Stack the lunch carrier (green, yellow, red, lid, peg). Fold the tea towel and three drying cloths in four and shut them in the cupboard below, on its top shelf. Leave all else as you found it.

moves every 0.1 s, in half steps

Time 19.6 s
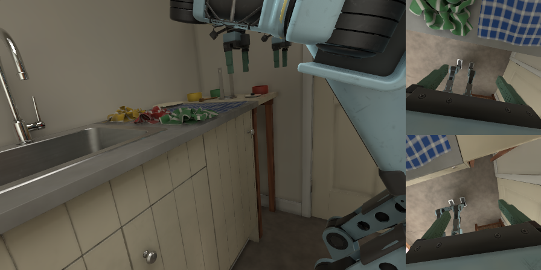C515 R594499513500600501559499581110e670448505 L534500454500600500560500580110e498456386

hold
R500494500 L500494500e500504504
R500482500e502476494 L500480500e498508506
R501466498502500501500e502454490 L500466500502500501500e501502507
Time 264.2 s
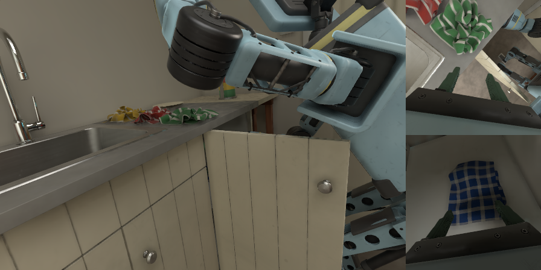C515 R496625520446575539559500581096e602580484 L494503416504597525599499488061e501489336

R503518497
R503518499
R503518499
R503516499
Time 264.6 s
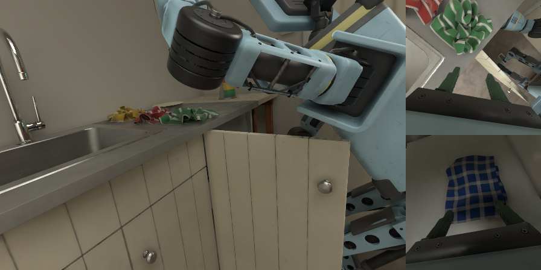C515 R497629520446575539559500581096e602581483 L494503416504597525599499488061e501489336

R501510498
R501506498
hold
hold
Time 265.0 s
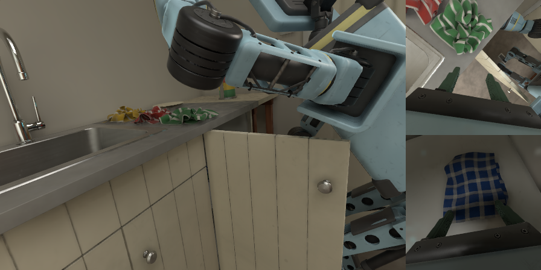C515 R497630519446575539559500581096e602581483 L494503416504597525599499488061e501489336

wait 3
R502498501
R504494500
hold
hold
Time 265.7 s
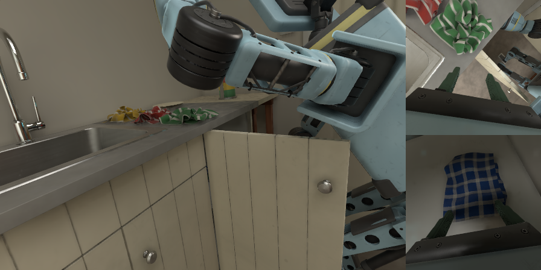C515 R498629519446575539559500581096e603581483 L494503416504597525599499488061e501489336

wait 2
R500502500
R500506500
R500508500
R498506499
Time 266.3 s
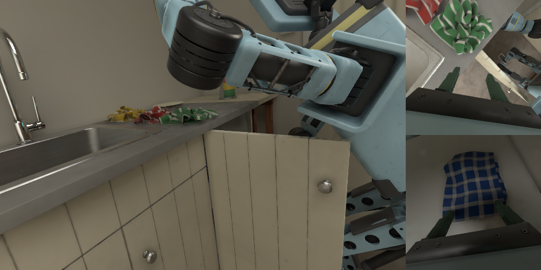C515 R498630519446575539559500581096e603581483 L494503416504597525599499488061e501489336

R500506500
R499506502
R495508507
R490510509
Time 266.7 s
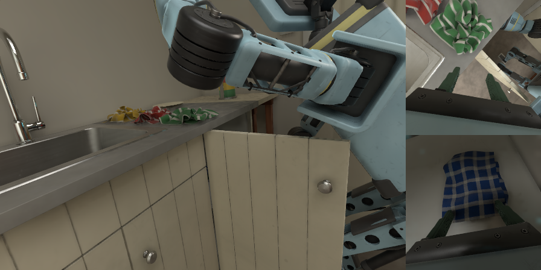C515 R497631520446574539559500581096e602580483 L494503416504597525599499488061e501489336

R486510512
R488510512
R488510512
R488508512
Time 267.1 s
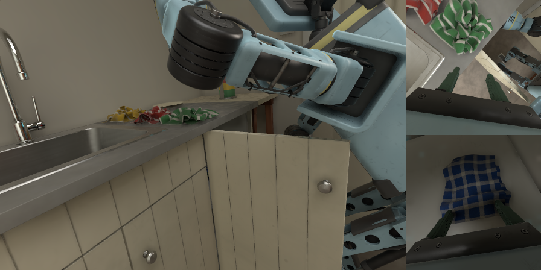C515 R494631522446574540559499581096e598578485 L494503416504597525599499488061e501489336

R486508512
R486508512
R488508512
R488508512
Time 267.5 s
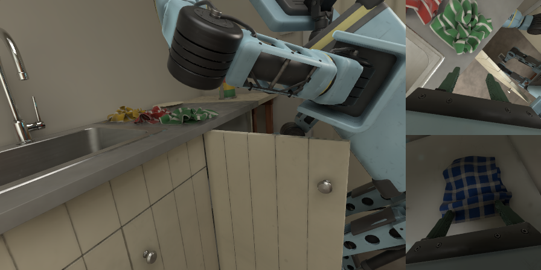C515 R491631525446574540559499581096e595575487 L494503416504597525599499488061e501489336

R486508512
R487508510
R489508511
R489508511
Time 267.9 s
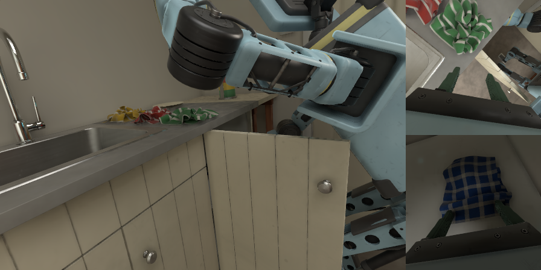C515 R488631527446574540559499581096e591571489 L494503416504597525599499488061e501489336

R492508508
hold
hold
hold
R505508498
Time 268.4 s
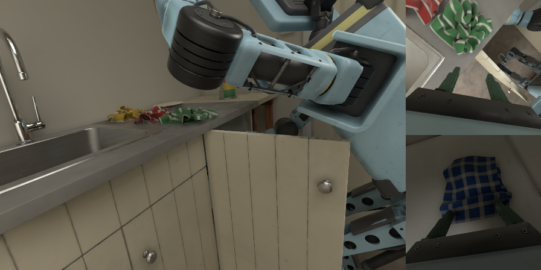C515 R487631528446574540559499581096e589569489 L494503416504597525599499488061e501489336

R509508493
R512508492
R515508491
R515510491
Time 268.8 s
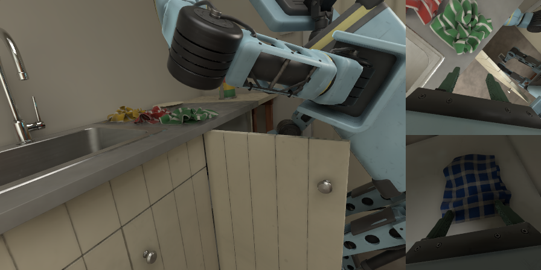C515 R488631527446574540558499581096e592572488 L494503416504597525599499488061e501489336

R513510490
R510510491
hold
hold
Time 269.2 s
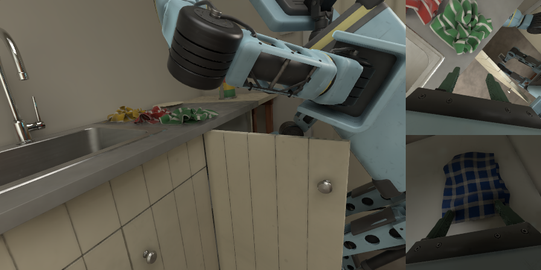C515 R490631526445574540558499581096e594574487 L494503416504597525599499488061e501489336

R500500500500500500500
R503502499498500499500
R503502497496500500500
R503492497496502500500
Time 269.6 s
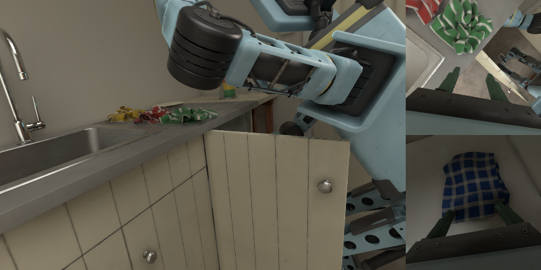C515 R491631526446574539558500581096e594575487 L494503416504597525599499488061e501489336

R503480497
R503470497498500499500
R509466495
R517464486497500497500
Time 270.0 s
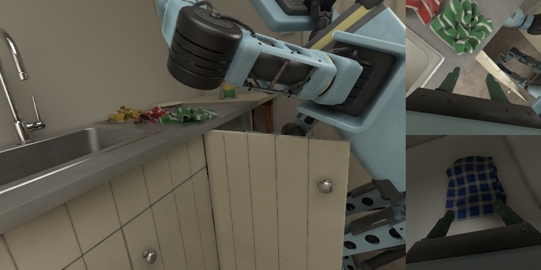C515 R492625525446575538559501581096e597576486 L494503416504597525599499488061e501489336

R529466478495500496500
R535466474495500496500
R540466472496500494500
R541466470498500495500
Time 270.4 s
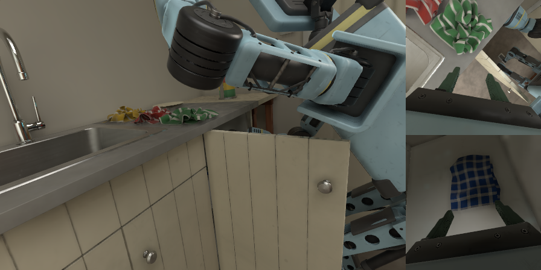C515 R499617519449578536559501581096e603581483 L494503416504597525599499488061e501489336

R541466470498500495500
R541466470496500494500
R539466469495500496500
R538468473495500496500
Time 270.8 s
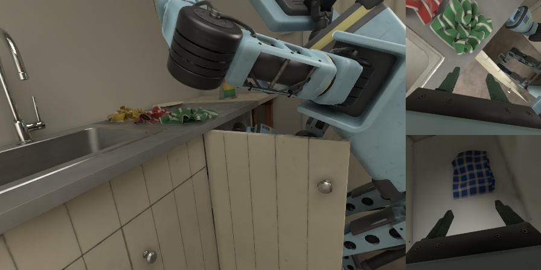C515 R508611513451580534558501581096e609585478 L494503416504597525599499488061e501489336

R534472477498500495500
R520482483
R511490489499500497500
hold
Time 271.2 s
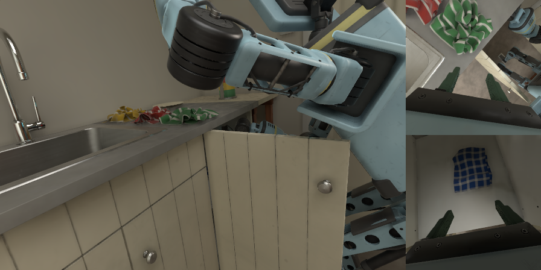C515 R514605509454582533558501581096e611586476 L494503416504597525599499488061e501489336

hold
hold
R503502497
R512504492501498503500
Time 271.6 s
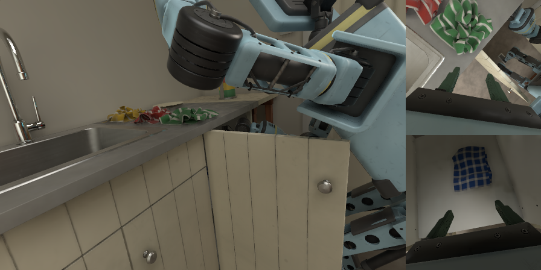C515 R515606508454582532558501581096e611586475 L494503416504597525599499488061e501489336

R527508483501496503500
R541512474503494503500
R553512468502492505500
R558510466502490505489e572520489
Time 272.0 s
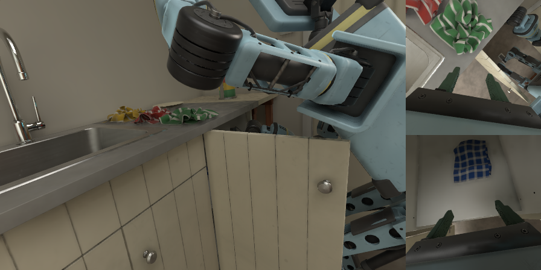C515 R524608502449580531554502584096e622590472 L494503416504597525599499488061e501489336

R559502469501490503500e568516494
R561494469500490500481
R565490471501490498500
R564488473499488497488
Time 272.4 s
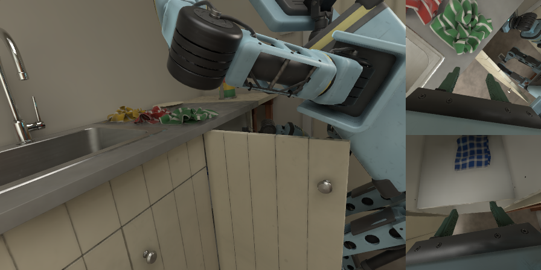C515 R538606496447580527547501588066e636593471 L494503416504597525599499488061e501489336

R564486473499488497500
R564486473499490497489
R559488475499490497500
R551490478498490499500
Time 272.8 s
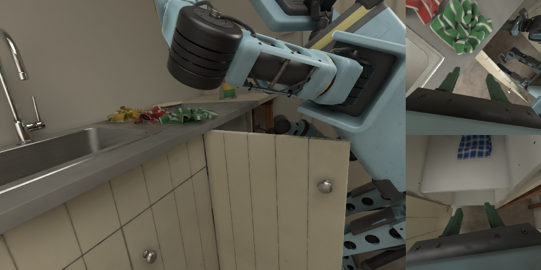C515 R550604491446581523540501592050e649593469 L494503416504597525599499488061e501489336

R536492487498494499500
R518496493
R506498496
R503500499
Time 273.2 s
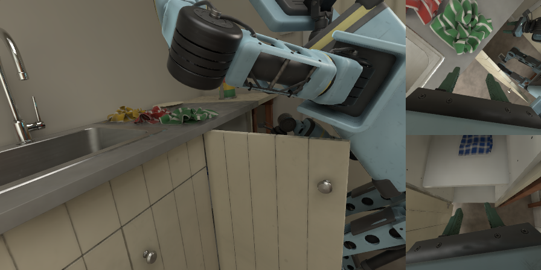C515 R555602489446581521538501593050e654593469 L494503416504597525599499488061e501489336

hold
hold
R500500500500498500500
R499494502 L500494500
R499482502e497484497 L500482500e502484501
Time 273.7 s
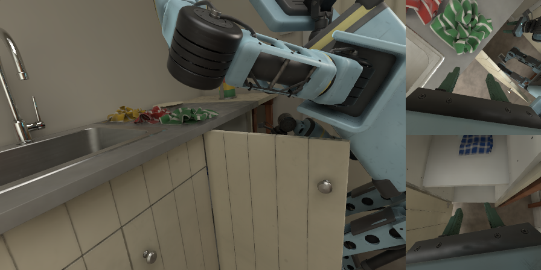C515 R555602489445581520537501593050e654593469 L494502416504597525599499488061e501489336

R498470499e497470488 L501468498e502472501
R498460499e497462488 L503458499e501464503
R500452500e493462491 L500454500e499464506
R499446502502500501500e491462492 L500446500e501460509
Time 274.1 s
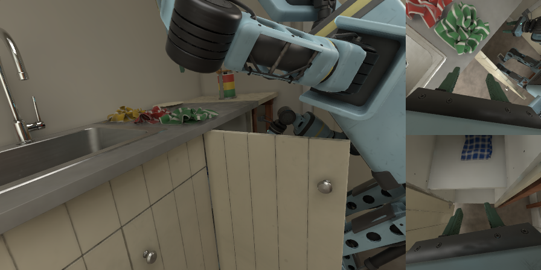C515 R555593489445581520537501593050e652585467 L494493416504597525599499488061e501482337

R497452501e492464492 L500452500e499464506
R500460500e498462495 L500460500e500468504
R500462500e500460496 L500464500e501468503
R499460502e499460497 L500458500e501464503
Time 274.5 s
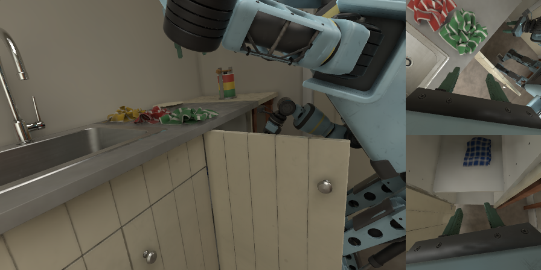C515 R555583489445581521537501593050e651577466 L494483416504597525599499488061e501474339

R499458502e497460497 L500456500e501464503
R500456500e497460497 L500456500501500503500e503464503
R498456499e499460497 L500458500e503464503
R498458499e501458498 L501458498e504462502
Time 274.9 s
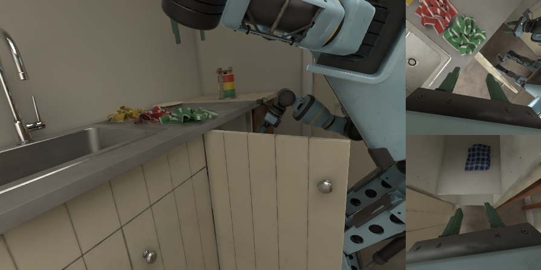C515 R555574489445581521537501593050e651568465 L494474415503597525599500488061e501466339

R500460500e503456497 L500458500e504460502
R500458500e503456497 L500458500e506458502
R500458500e503454497 L500458500e506460501
R500458500e504452495 L500458500e506458501
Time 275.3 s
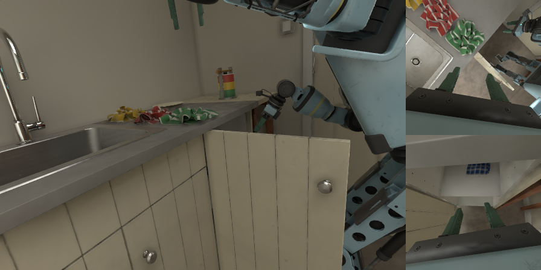C515 R555564489445581521537501593050e651558465 L494464415503597525599500488061e502457340

R503460499e506452496 L500460500e508460501
R503466499e510452496 L499468502e508464501
R503482499e513458495 L497482501499500497500e509472499
R503494499498500499500e509474495 L497494501e504488502
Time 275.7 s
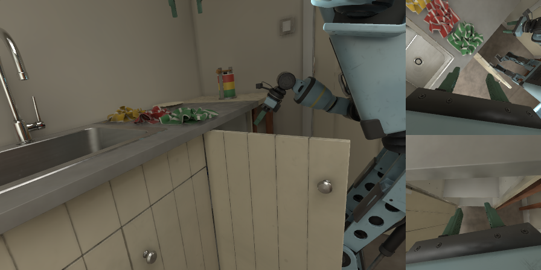C515 R555557489445581521537501593050e653548464 L494457416503597525599500488061e504449340

R503504497 L497504501
hold
L500496500500500500500
hold
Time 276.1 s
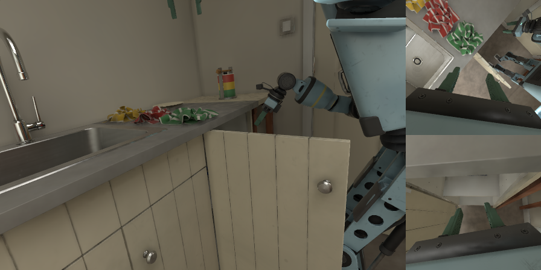C515 R555558489445581520537501593050e653547463 L493458416504597525599499488061e504449340

hold
R500492500501498498500
R501486498501494498496
R501472494500488496500
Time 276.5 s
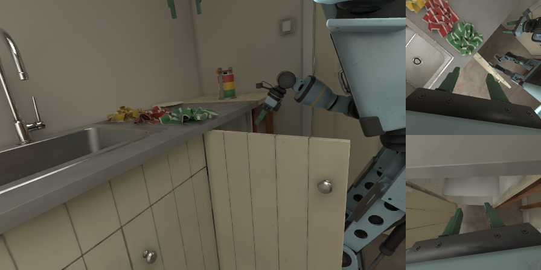C515 R555556488446582519535501594046e653547464 L493458416504597525599498488061e504449340

R503458493501482494496
R503448493499476493500
R504444491499474491496
R504442491499472491500
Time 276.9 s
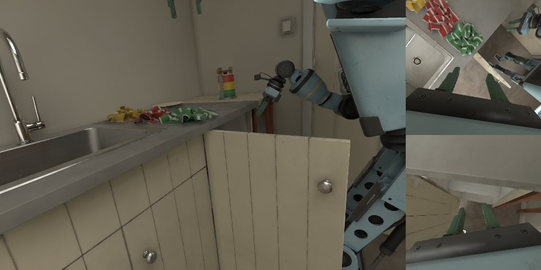C515 R556546487448585510519500598038e645547470 L493458416504597525599499488061e504449340

R507442490499472491496
R504448491499476493500e453488545
R502452490501478494500e466476610
R502456490501478494496e477454671
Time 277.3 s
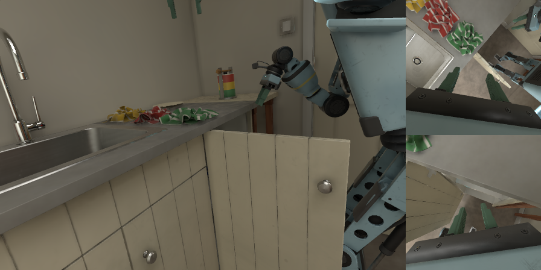C515 R557534484451587501500499600034e636544484 L493458416504597525599499488061e504449340

R503456493499476491500e471436666
R496456490498474490495e458432619
R481460483499472491500e449444568
R468468478501470494496e444452539
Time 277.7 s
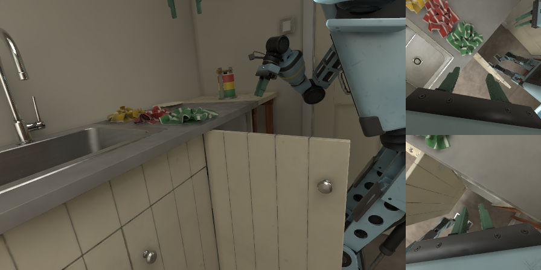C515 R556525482458590493481499598025e627531510 L494458416504597525599499488061e504449340

R458472476502470496500e443448537
R454474476502470496496e446440540
R454474476502470496500e448432536
R456474477502470494496e449430533
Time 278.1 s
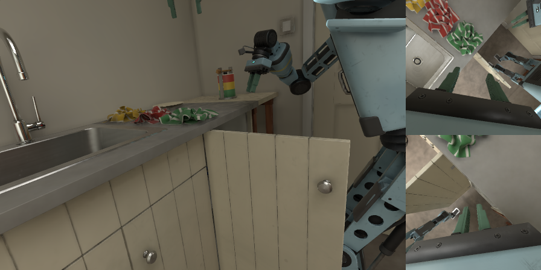C515 R546519476464592485459498591017e615518518 L493458416504597525599499488061e504449340

R456474477502470494500e451428527
R456474477502470496496e454428522
R456474477502470496500e454426517
R456476477502472496500e454432506
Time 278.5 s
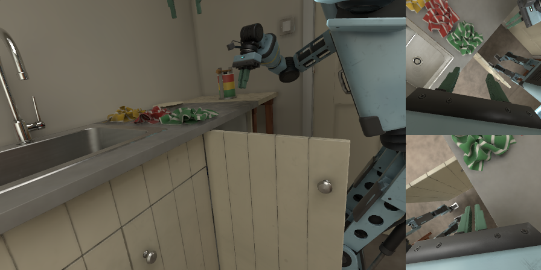C515 R536514471472594480439499579009e604502523 L493458416504597525599499488061e504449340

R456474477502472496500e453448489
R456474477502472496491
R461476479502474496500
R468480484503478499500
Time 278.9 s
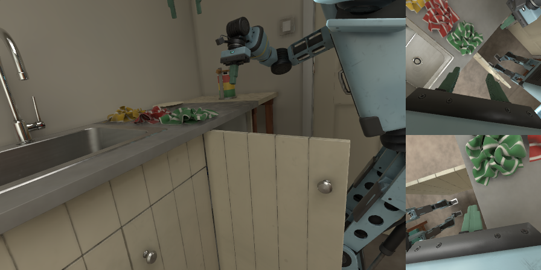C515 R527508466480595476424500565000e594492519 L493458416504597525599499488061e504449340

R479488489503486499500
R490494493500492500500
hold
R499500502500500500500
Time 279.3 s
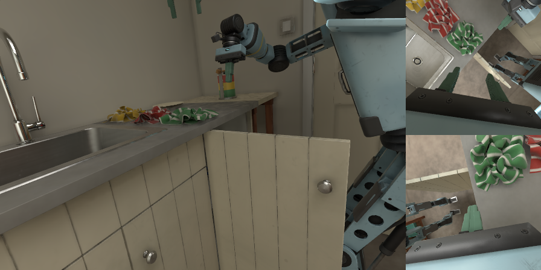C515 R524506464482595475419500559000e591489516 L493458416504597525599499488061e504449340

hold
hold
Re502490505
Re503470519
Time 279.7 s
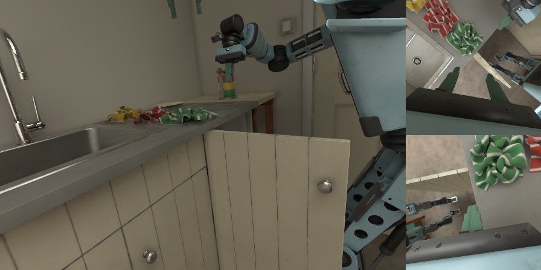C515 R524507464482595475419500559000e591489517 L493458416504597525599499488061e504449340

Re505452528
Re507446529
Re507442525
Re507442520
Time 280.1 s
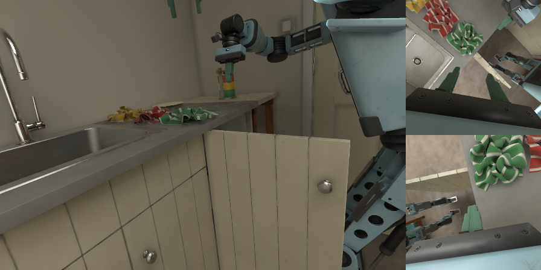C515 R524506464482595475419500559000e592477523 L493458416504597525599499488061e504449340

Re506440518
Re507440514
hold
R499498502
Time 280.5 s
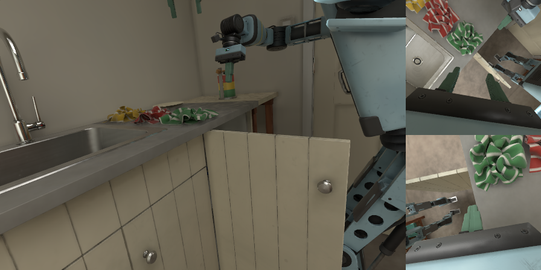C515 R524506464482595475419500559000e593466525 L494457416504597525599499488061e504449340

hold
hold
hold
hold
L502500501
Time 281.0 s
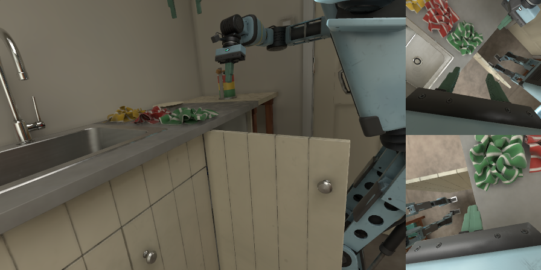C515 R524506464482595475419500559000e593467525 L494458416504597525599499488061e504449340

L505500504503504499500
L509500508503506497500
L514502513507510494500
L518502519509514493500e500500500
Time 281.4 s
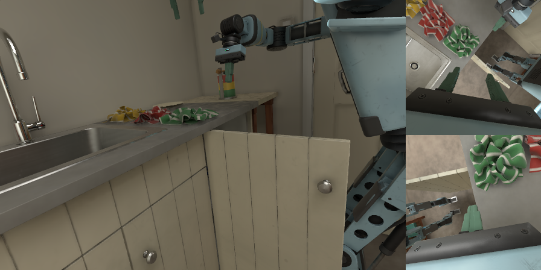C515 R524506464482595475419500559000e593467525 L496458418509596528598496482061e504450341

L523502523512516492500e501498498
L528500525515518489500e501506494
Re501492503 L533498529519520486500e500506496
L539496532522522485500e501508494
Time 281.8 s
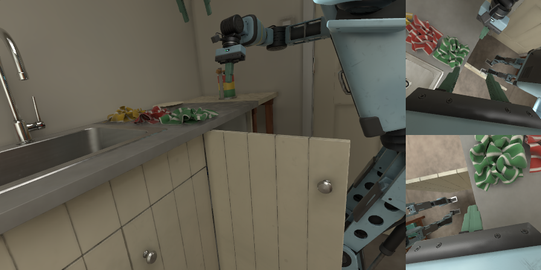C515 R524506464482595475419500559000e593466525 L502458424522590538594491468061e504450340

L546490535526524485500e500508496
L547488537528524481500e501510494
L549482538531524478500e501508494
L551476539535524478500e501508492
